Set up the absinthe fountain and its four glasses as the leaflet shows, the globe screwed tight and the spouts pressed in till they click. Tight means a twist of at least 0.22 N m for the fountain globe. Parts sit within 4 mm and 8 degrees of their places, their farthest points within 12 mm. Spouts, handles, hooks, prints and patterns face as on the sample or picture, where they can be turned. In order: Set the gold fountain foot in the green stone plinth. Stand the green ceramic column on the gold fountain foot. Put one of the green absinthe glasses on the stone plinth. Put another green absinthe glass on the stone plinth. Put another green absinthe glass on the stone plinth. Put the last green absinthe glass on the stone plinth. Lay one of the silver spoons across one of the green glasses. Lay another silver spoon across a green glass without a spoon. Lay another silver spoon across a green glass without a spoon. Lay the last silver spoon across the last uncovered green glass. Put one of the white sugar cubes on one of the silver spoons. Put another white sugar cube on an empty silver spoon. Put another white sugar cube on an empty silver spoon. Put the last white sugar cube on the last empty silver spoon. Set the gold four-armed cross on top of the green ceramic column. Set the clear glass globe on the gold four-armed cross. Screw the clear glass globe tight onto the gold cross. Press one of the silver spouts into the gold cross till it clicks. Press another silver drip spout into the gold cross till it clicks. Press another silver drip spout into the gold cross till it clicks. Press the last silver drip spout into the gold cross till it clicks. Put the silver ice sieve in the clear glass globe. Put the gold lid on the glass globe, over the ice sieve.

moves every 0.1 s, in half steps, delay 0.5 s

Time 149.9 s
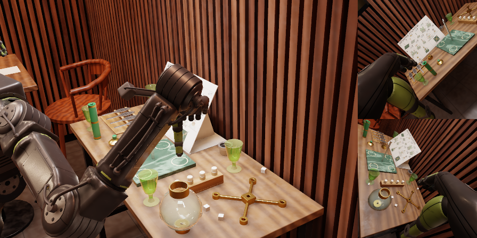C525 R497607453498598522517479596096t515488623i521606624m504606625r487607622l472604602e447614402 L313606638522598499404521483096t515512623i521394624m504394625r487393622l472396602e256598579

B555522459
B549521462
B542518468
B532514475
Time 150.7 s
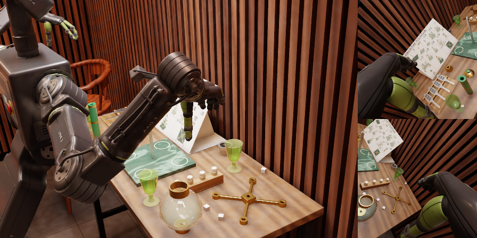C525 R506606468503598521540480590096t515488623i521606624m504606625r487607622l472604602e443614428 L371607691520598493402521506096t515512623i521394624m504394625r487393622l472396602e300598645

hold
hold
hold
hold
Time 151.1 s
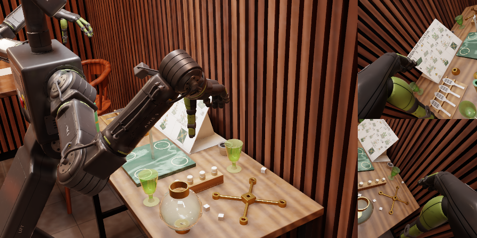C525 R506607469504598521542479588096t515488623i521606624m504606625r487607622l472604602e443614431 L379607695520598493403521509096t515512623i521394624m504394625r487393622l472396602e306598652

hold
hold
hold
Li499500500m500505500r500501500
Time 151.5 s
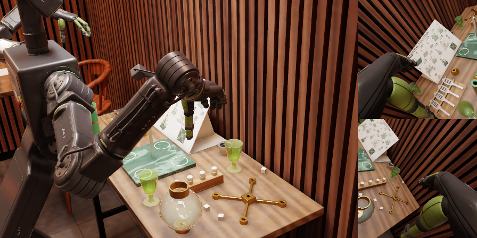C525 R506606469504598521542479588096t515488623i521606624m504606625r487607622l472604602e443614431 L378607695520598493403521509096t515512623i521394624m504394625r487393622l472396602e306598652

Li497500500m500529496r500518501l500505503
Li496500500m501554477r500547490l503533506
Li495500500m502553460r502563461l507560489
Lm502533455r503546449l507558460
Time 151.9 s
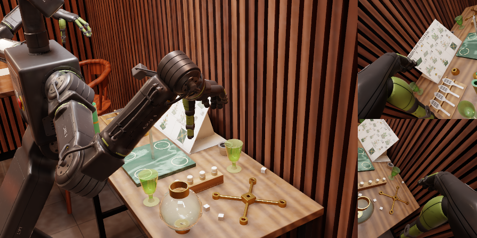C525 R506606469504598521542479588096t515488623i521606624m504606625r487607622l472604602e443614431 L379607695520598493403521509096t515512623i521394624m504394625r487393622l472396602e306598652

Lm501511470r502520460l503531454
Ll501506468
Ll500500491
Lr500500495l500500496
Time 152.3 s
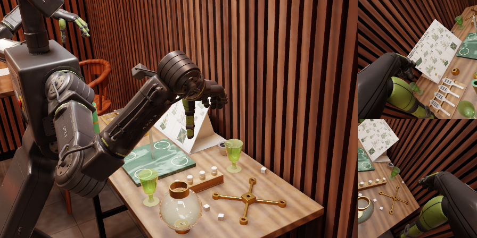C525 R506606469504598521542479588096t515488623i521606624m504606625r487607622l472604602e443614431 L379607696520598493403521509077t515512623i517395624m505445605r488440611l476429608e306598652

hold
Lr500500498
Lr500500498
hold
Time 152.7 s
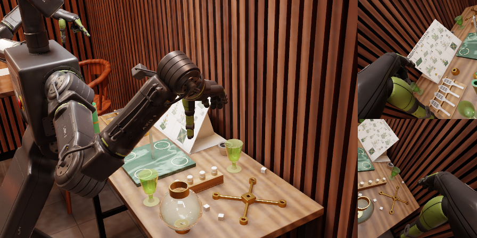C525 R506606469504598521542479588096t515488623i521606624m504606625r487607622l472604602e443614431 L379607696520598493403521509072t515512623i515395624m506456575r490460571l478461562e306598652

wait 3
L504502501t500499501i500502501
L515518497499500502500t500495502i500508502
L529540490496500502500
L547564484495500503500t500495501
L559580481493500505500t500494501i500505501
L567592478491500505500t500474503i501524502m500500497r500499498l501500498
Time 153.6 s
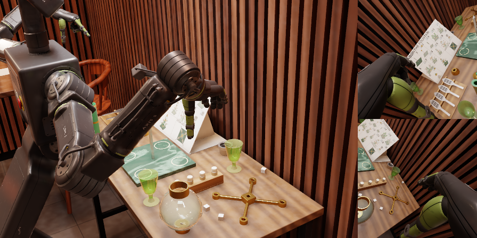C525 R506606469504598521542479588096t515488623i521606624m504606625r487607622l472604602e443614431 L379607696520598493403521509072t515512623i515395624m506456575r490460566l478461560e306598652

L571596476489498507500t500491501i500509501m500500499r500499500l501500499
L573600474488498508500t501475500i501524499m500500497r500499498l501499498
L573598474486500507500t500504499i500495499m500500501r500500501l500500501
L573598474485500509500t499514498i499484498
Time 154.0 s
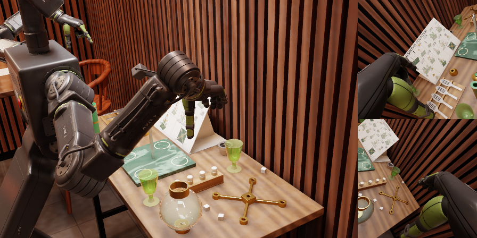C525 R506606469504598521542479588096t515488623i521606624m504606625r487607622l472604602e443614431 L388620692518598489402519509061t515506625i515403626m506456575r490460566l478461560e307598652

L573598474485498509500
L571598473485498509500t500512498m500500501
L571598473486498507500
L572598471486496507500
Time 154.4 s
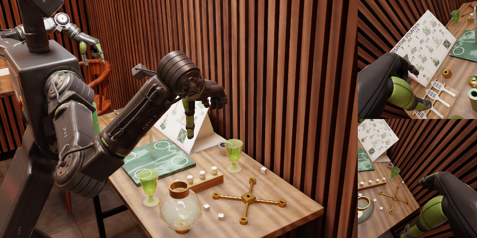C525 R506606469504598521542479588096t515488623i521606624m504606625r487607622l472604602e443614431 L403641686512597480401514507029t516484626i516425627m506456572r490459565l479460558e312598658

L571596470486496507500
L571596470486498507500
L568596470489498507500
L565594471491498505500e590542522
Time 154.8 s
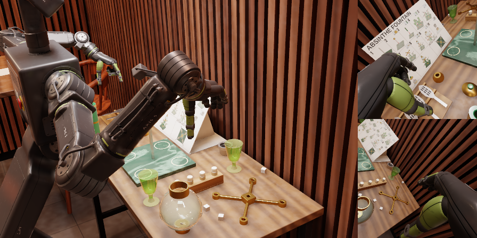C525 R506606469504598521542479588096t515488623i521606624m504606625r487607622l472604602e443614431 L416660680507595470400508505058t515503625i515403625m506456574r490460566l479461559e326600669

L561586473492498504500e582542513
L549568478495498503500e567536506
L532550483
L516524490500498500500
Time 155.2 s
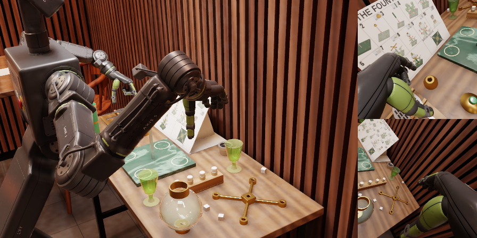C525 R507607469504598521542479588096t515488623i521606624m504606625r487607622l472604602e443614431 L432681674502592460400503503059t515504624i515403625m506456574r490460566l479461559e345607677

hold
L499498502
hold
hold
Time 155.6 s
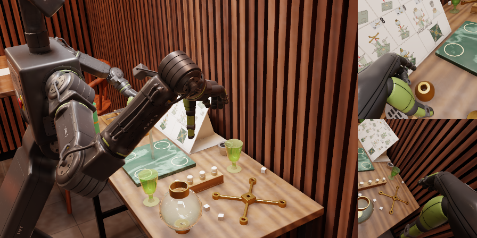C525 R507607469504598521542480588096t515488623i521606624m504606625r487607622l472604602e443614431 L444698668499589455400500501059t515504624i515403625m506456574r490460566l479461559e360615679

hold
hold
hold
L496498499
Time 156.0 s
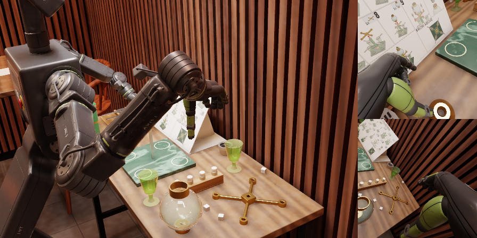C525 R507607469504598521542479588096t515488623i521606624m504606625r487607622l472604602e443614431 L445700667499589455400500501059t515504624i515403625m506456574r490460566l479461559e361616679

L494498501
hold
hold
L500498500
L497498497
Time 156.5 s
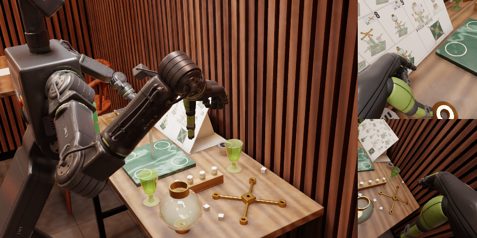C525 R507607469504598521542479588096t515488623i521606624m504606625r487607622l472604602e443614431 L445700667500589455400500501059t515504624i515403625m506456574r490460566l479461559e360616679

L486496489
L471496482
L452498476
L442498476
L446498481
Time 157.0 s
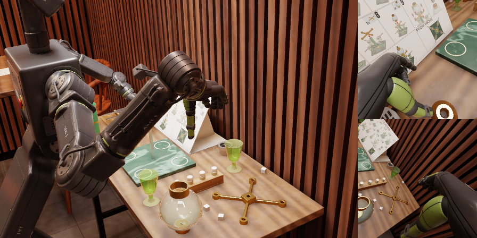C525 R507607469504598521542479588096t515488623i521606624m504606625r487607622l472604602e443614431 L444700667500589455400500501059t515504624i515403625m506456574r490460566l479461559e360616679

L458500489
L475502495
hold
hold
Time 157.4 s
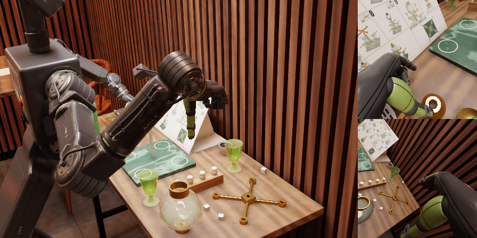C525 R507607469504598521542479588096t515488623i521606624m504606625r487607622l472604602e443614431 L435699662500589455400500501059t515504624i515403625m506456574r490460566l479461559e352614678

hold
hold
hold
L498518499t500494500i501505500
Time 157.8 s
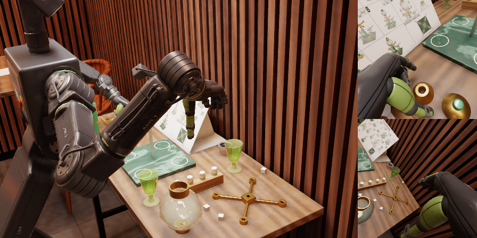C525 R507607469504598521542479588096t515488623i521606624m504606625r487607622l472604602e443614431 L430700661500589455400500501059t515504624i515403625m506456574r490460566l479461559e347612677

L498536499
L500544500t500494500i500505500
L500540500t500494500i500505500
L498532499t500494500i500505500
L499522502t500495500i500505500
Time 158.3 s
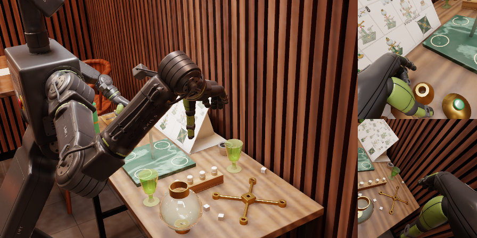C525 R507607469504598521542479588096t515488623i521606624m504606625r487607622l472604602e443614431 L430700661500589455400500501059t515504624i515403625m506456574r490460566l479461559e348613677

L499512502t500495500i500505500
Lt500495500i500505500
Li500505500
Lt499495500i500505500
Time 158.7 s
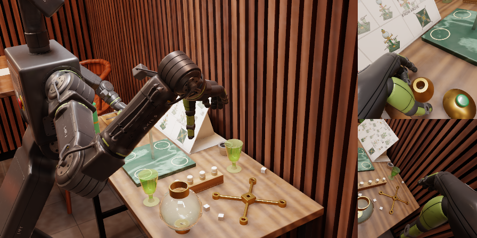C525 R507607469504598521542479588096t515488623i521606624m504606625r487607622l472604602e443614431 L430709660499589455400500501047t515495624i515410625m506456574r490460566l479461559e351618677

Lt499495500i500505500
Li500505500
Li499505500
Lt498496500i499505500
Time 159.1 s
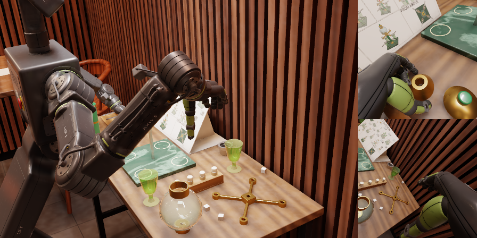C525 R507607469504598521542479588096t515488623i521606624m504606625r487607622l472604602e443614431 L430711661500589455400500501037t516489624i516418625m506456574r490460566l479461559e351619677

Lt499496500
Lt499500500i500505500
Li500501500
L497500500t499493499i500507499m500500499r500500499l500500499
L497498500t500485498i501513498m500500497r500500497l501500497
Lt500481498i501518497
Lt501483498i502517497m500500497r500500497
Lt501482498i502519497m500500497r500500497l501499497
Lm500500497
Lm501500497r500500497
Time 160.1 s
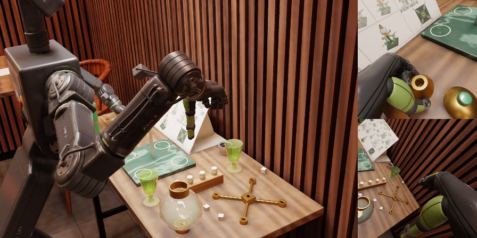C525 R507607469504598521542479588096t515488623i521606624m504606625r487607622l472604602e443614431 L430711660500589455400500501033t516487624i515422625m506456574r490460565l478461559e351619677

Rr500499500 Lm501500497r500499497l500500498
Ri501500500m501500500r500480501l501492504
Ri502500500m502500500r501448487l503463506 Lm500500497r500499497l500500498
Rr502437457l507439486
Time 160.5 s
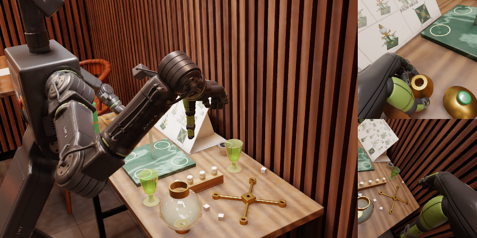C525 R507607469504598521542479588096t515488623i521606624m504606625r487607622l472604602e443614431 L430711661500589455400500501032t515486624i515423625m506456569r490460561l479460555e351619677

Ri502500500r502457447l507445457
Rr502484459l505472453 Lm500499498r499499499l500499499
Rr501498486
Rr500500498l500501493
